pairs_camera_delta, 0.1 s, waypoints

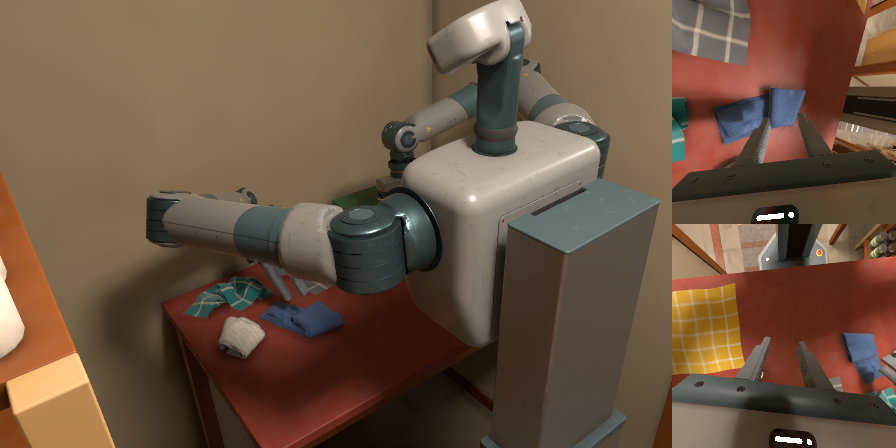R 184 35 1483, 13 93 35, -94 22 -25, 50. L -103 173 1487, 51 84 17, 69 -28 -67, 50. Base. Camera 980, -7 -86 -50

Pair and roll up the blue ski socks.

R: position x=+0 y=+0 z=+0 rotation rx=+0.2 ry=+0.0 rz=+0.0 | L: position x=+9 y=-11 z=-12 rotation rx=+5.5 ry=-5.1 rz=+7.9 grip=+4 | base forward=+0 left=+0 turn_left=+0.0
